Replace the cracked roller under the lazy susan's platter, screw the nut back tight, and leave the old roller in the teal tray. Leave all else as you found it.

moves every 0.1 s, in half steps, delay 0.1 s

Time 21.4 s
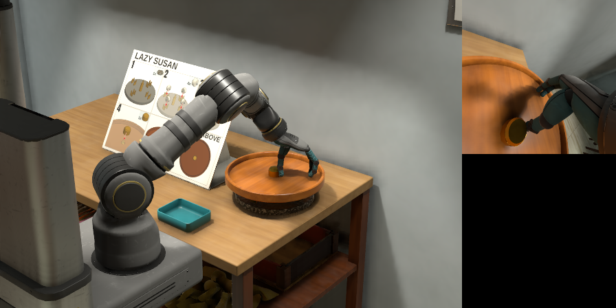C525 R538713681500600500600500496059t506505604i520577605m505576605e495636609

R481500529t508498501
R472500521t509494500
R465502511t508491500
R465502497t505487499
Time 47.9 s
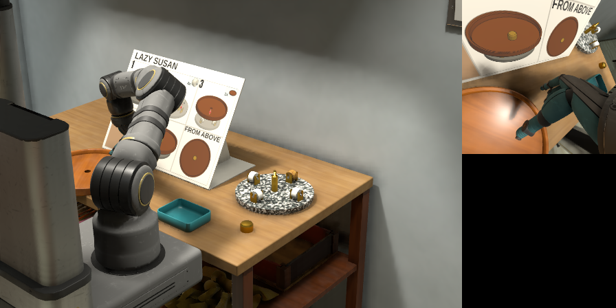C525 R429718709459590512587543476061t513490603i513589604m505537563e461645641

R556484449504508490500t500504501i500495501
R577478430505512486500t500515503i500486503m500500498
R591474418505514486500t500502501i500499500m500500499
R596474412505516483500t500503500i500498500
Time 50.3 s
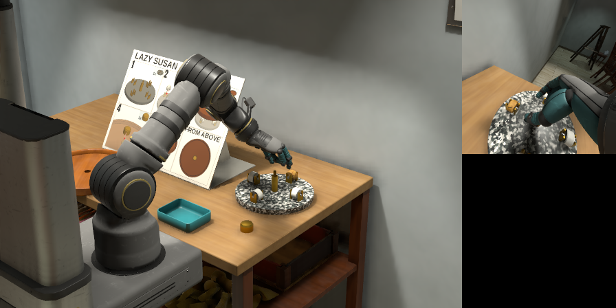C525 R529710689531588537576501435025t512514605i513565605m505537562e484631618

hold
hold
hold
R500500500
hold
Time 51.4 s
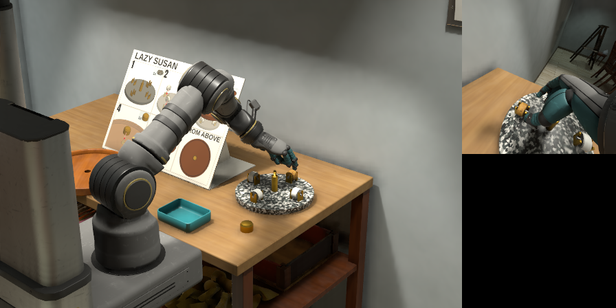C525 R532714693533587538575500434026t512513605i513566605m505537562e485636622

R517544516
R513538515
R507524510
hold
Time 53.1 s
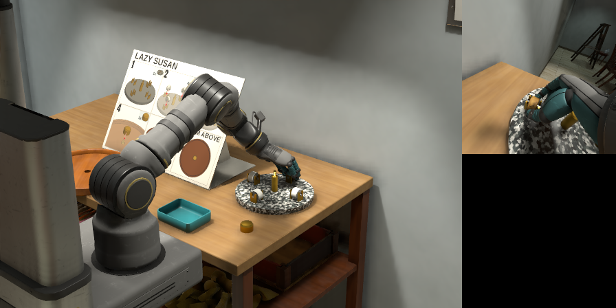C525 R535722696533586538575500434014t513521605i513558605m505537562e486644627

Rm500500497
Rm500500497
R501496499i502486496
R501480499m500500497
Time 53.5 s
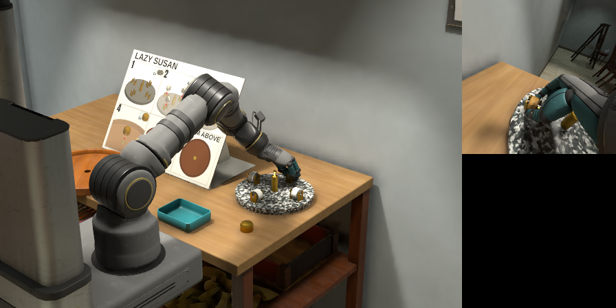C525 R535722696533586538575500434012t513522604i513557605m505537558e486644627

R499462499
R490442493500502500500e499470480
R477432484500504500500m500500498e494458475
R447442466500508500500
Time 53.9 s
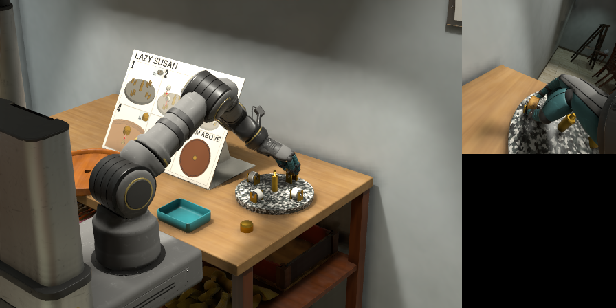C525 R535717696533586538575500434012t513522604i513557605m505537556e486641625

R416460446500512500500
R395478434499516501500m500501498
R387484427499516501500
R385490427499518501500
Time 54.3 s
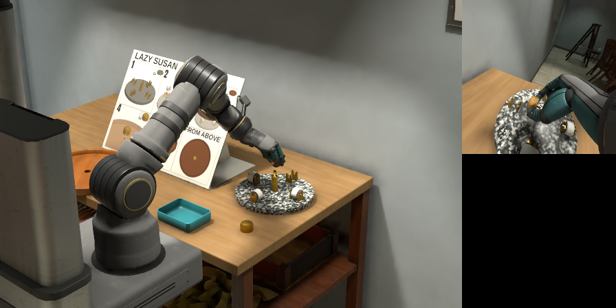C525 R520709686536586535570500429012t513522604i513557605m505537554e481629619

R385494427499518501500
R385502427499518501500
R387506427499518501500
R386512426499518501500
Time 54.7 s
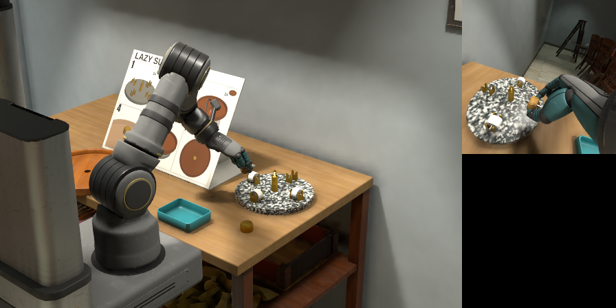C525 R503708675539586532564500423013t513522604i513557605m505538553e475623616

R387516427499516501500
R390520430499516501500e476494508
R395522434499516501500
R411520443499514501500
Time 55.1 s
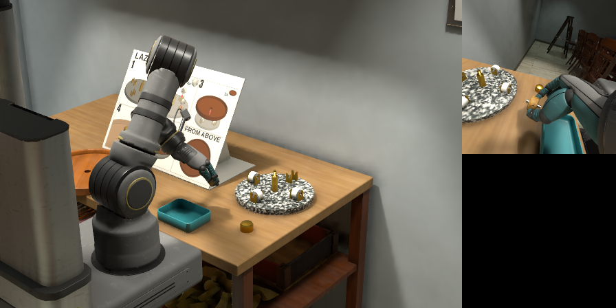C525 R483710663542586529556500417013t513522604i513557605m505538553e469620615

R432516455499512501500
R457510473
R478506485
hold
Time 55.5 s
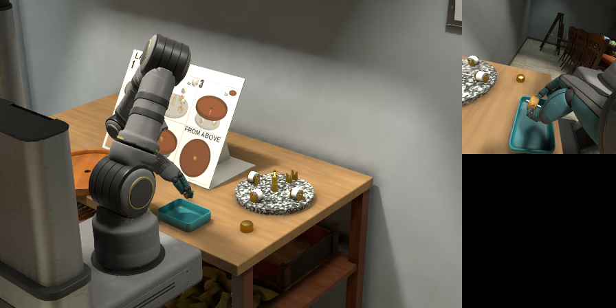C525 R470713655544586525550500413013t513522604i513557605m505538553e467620618

hold
hold
Rt502513497
hold
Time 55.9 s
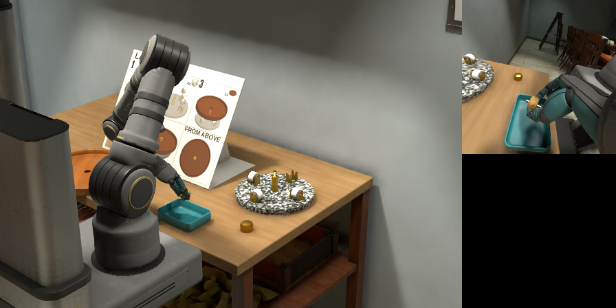C525 R469713654543587525550500413013t513522604i513557605m505538553e466620618

R500502500
R500516500
R499532499
R499548499
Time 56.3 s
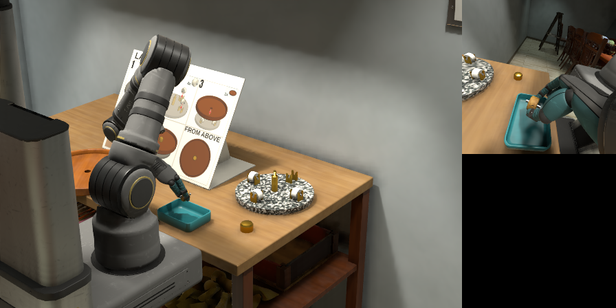C525 R469715654543587525550500413013t513522604i513557605m505538553e467621619

R497554497
R497550497
R499538499t501510498i501490498
R499522499t500503499i500496499
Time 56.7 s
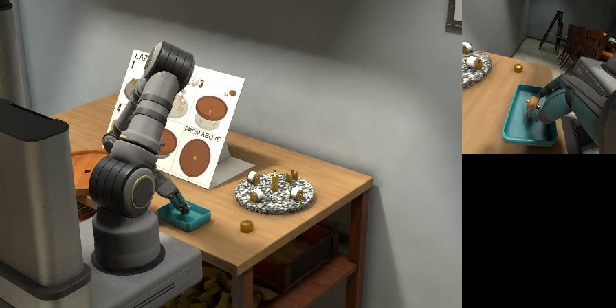C525 R468724654543587525550500413013t513522604i513557605m505538553e468626624

Rt500499500i500501500
R501500499t500499500i500501500
Rt500498500i500502500
Rt500498500i500502500
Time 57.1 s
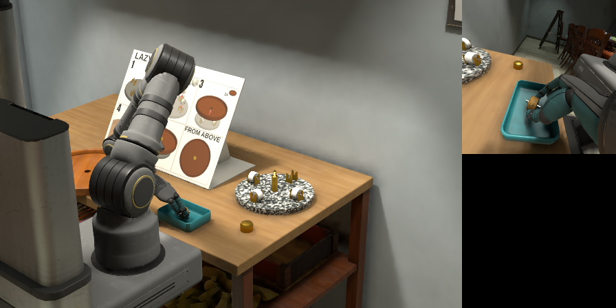C525 R468726654543587525550500413015t513520605i513559605m505538553e468628626

Rt500493500i500506500m500500501
Rt500492500i500507500m500499505
Rm500498506
R503488500m500499506
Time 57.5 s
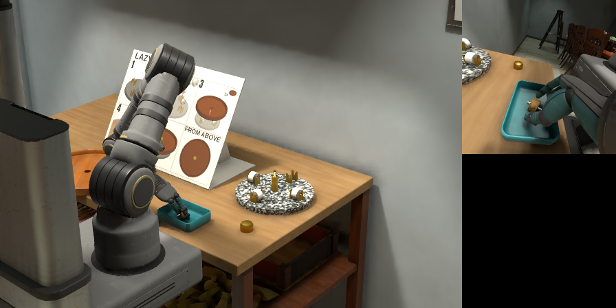C525 R468725654543587525550500413024t513514605i513565605m505537555e468627626

R503462500m500500505
R493436507503504500500
R474420522504508501500
R450424544509516503500t500501500i500499500m500500501
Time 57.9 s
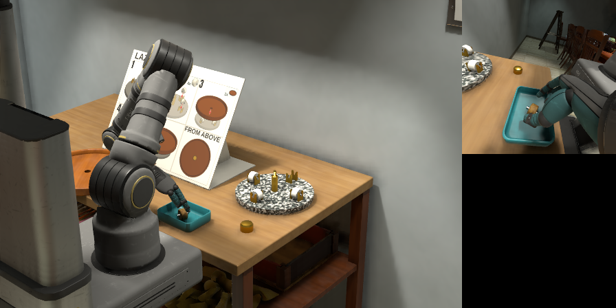C525 R468718654543587525549501413027t513512605i513567605m505537561e467624623

R428440564511522505500m500500501e481512523
R412464579514528505500
R402488586514530505500
R401508588517530505500
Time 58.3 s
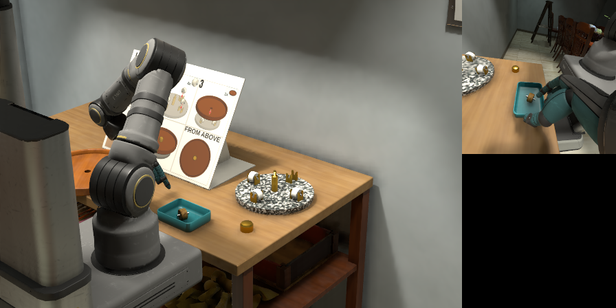C525 R455709665545586525536508407026t513513605i513566605m505537562e464624625

R405526584517528505500
R414536573514524505500
R431538559513520504500
R452528542510514504500
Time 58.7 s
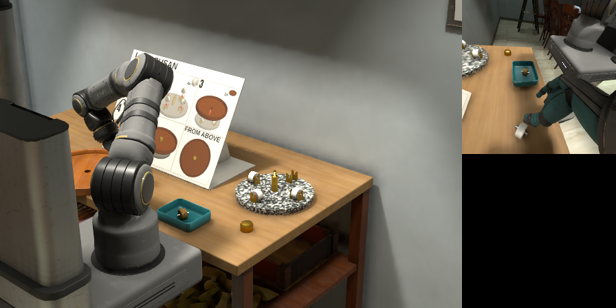C525 R439713680546585524520517404026t513513605i513566605m505537562e455636637

R474516525
R489508512504504501500
hold
hold
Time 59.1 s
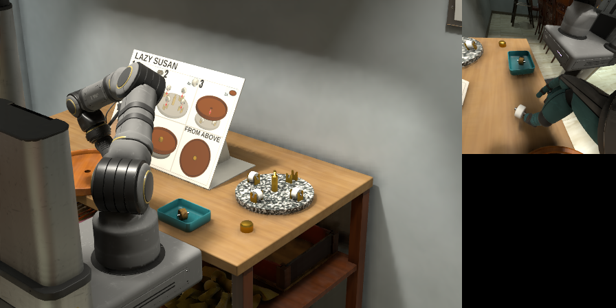C525 R434716684547585525515520403026t513513605i513566605m505537562e450642641

hold
R509514503
R516528509t500499500i500501500
R523542513
R524544515
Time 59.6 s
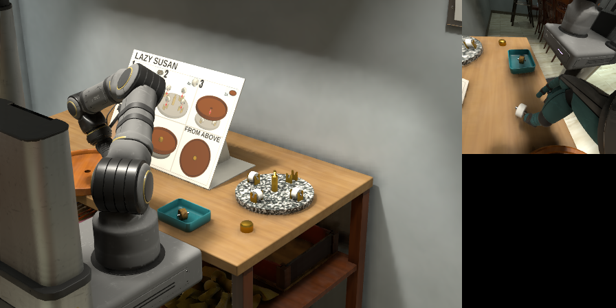C525 R435719685547585525515521403026t513513605i513566605m505537562e450645642

R522544512
R519538512
R513524507
hold
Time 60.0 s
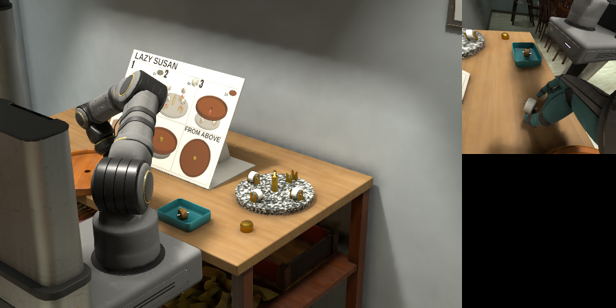C525 R438726687547585525515521403027t513512604i513567605m505537562e451648644

R503502500
Rt500503500i500497500
Rt500505500i500495500
hold
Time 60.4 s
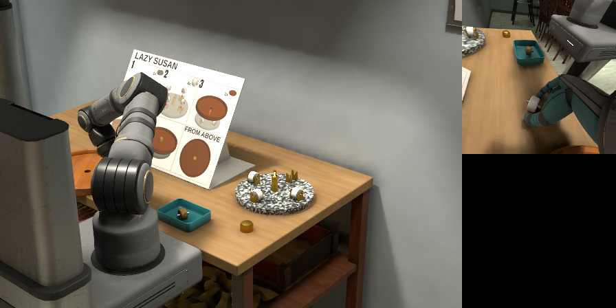C525 R439727688547585525515521403025t513513605i513565605m505537562e451649644

Rt500505500i500495500
Rt500504500i500495500
Rt500504500i500495500
Rt500504500i500495500
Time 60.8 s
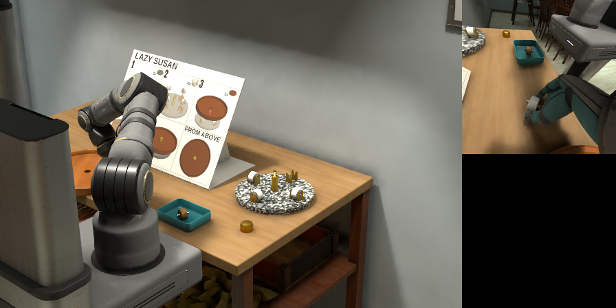C525 R439727688547585525515521403017t513518605i513560605m505537562e451649644

Rt500504500i500495500
Rt500502499i500497499
Rt500507498i501493498m500500499
Rt501512497i502488496m500500497
Rt501514496i502487496
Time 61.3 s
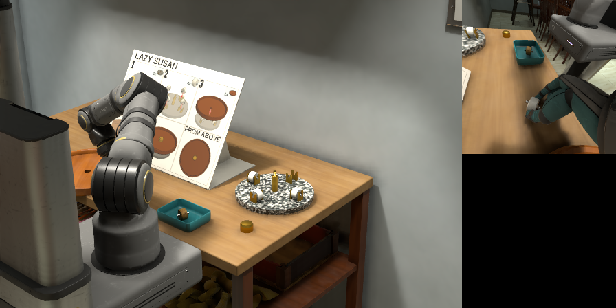C525 R439727688547585525515521403014t513520604i513557605m505537562e451649644

Rm500500497
Rt501513497m500500497
R501494499
R501472499m500500497
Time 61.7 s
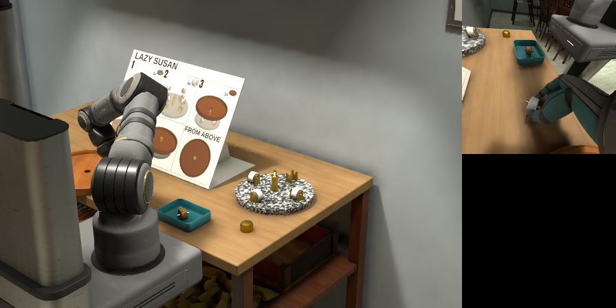C525 R439727688547585525515521403013t513521604i514556605m505537558e451649644

R504448496
R518426487500498500500
R537418472497494500500m500500498
R565432451496488499500
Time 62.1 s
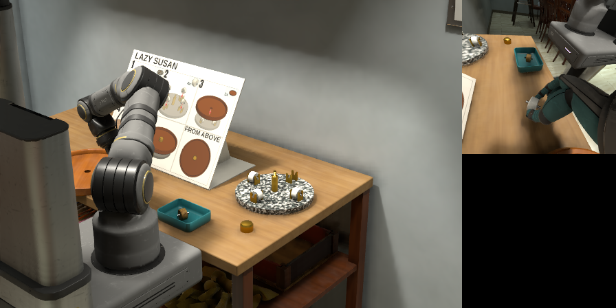C525 R440718687547585526515521403013t513521604i514556605m505537556e452644642

R584450434494484497500
R598466422494482497500m500501498
R604472419493480496500
R607476419493480496500e543432414
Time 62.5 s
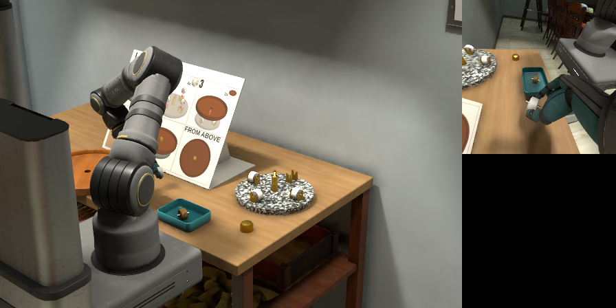C525 R457709674545585529527518405013t513521604i514556605m505538553e463627628

R608476423493480496500
R613478433493480496500
R619478444493478496500
R623480465493476496500
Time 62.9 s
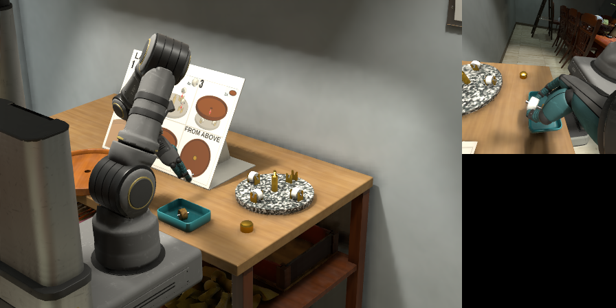C525 R473706663543585531537514408013t513521604i514556605m505538553e467619616

R627482485493474496500
R626484512493474496500
R624488534493474496500
R619492557493476496500
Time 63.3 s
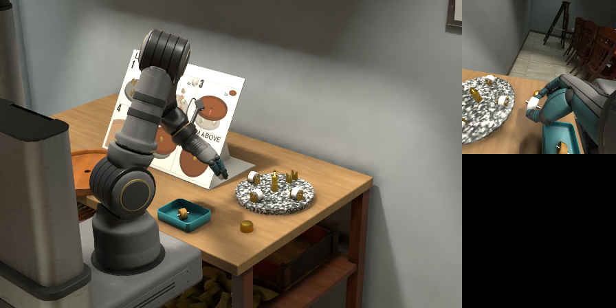C525 R494703661540585533551510415013t513521604i514556605m505538553e467614606

R611496572494476495500
R602498585494478495500
R596500590496478496500
R595502595496480496500
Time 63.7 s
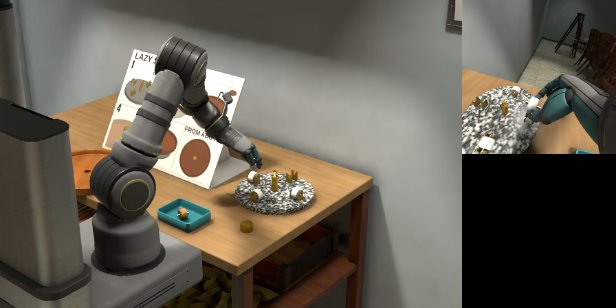C525 R513702673537586535563505422013t513521604i514556605m505538553e475619609

R593504593496480496500
R588508588497480494500
R577514578498482496500
R557528559500486497500
